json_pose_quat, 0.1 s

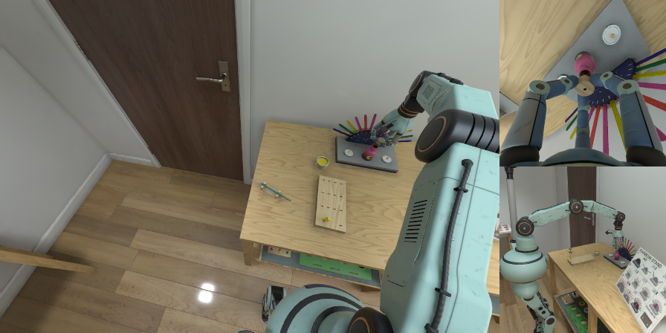R 660 -187 141, 1 0 -100, 97 25 1, 19, tips 0 -15 146, 18 11 146, -14 9 146. Base. Head 12 57. Camera 37 225 756, 53 11 -84, 21 -98 0
{"arm": {"position": [0.660, -0.187, 0.141], "rotation": [0.002, 0.614, 0.789, 0.003], "gripper": 0.019, "thumb": [0.000, -0.015, 0.146], "index": [0.018, 0.011, 0.146], "middle": [-0.014, 0.009, 0.146]}, "base": [0.000, 0.000, 0.000], "head": [0.211, 0.995]}

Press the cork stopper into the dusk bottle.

{"arm": {"position": [0.659, -0.187, 0.140], "gripper": 0.005, "thumb": [0.001, 0.006, 0.134], "index": [-0.013, -0.008, 0.123], "middle": [0.015, -0.005, 0.126]}, "head": [0.209, 0.993]}
